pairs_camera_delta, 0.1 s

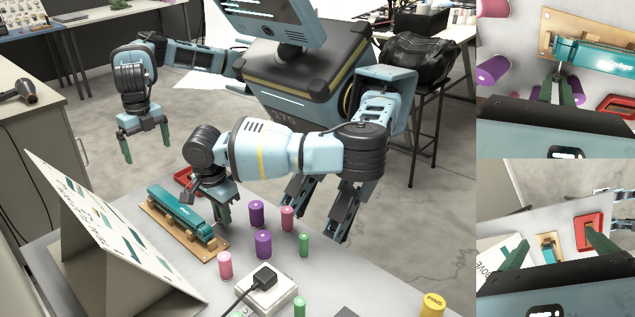R -249 -23 1063, 8 85 52, 74 -40 53, 110. L -34 140 915, 18 79 58, -65 -34 67, 14. Base. Camera 644, -8 -85 -52

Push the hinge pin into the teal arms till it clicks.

L: position x=-2 y=+0 z=-1 grip=-14 | base forward=+0 left=+0 turn_left=+0.0
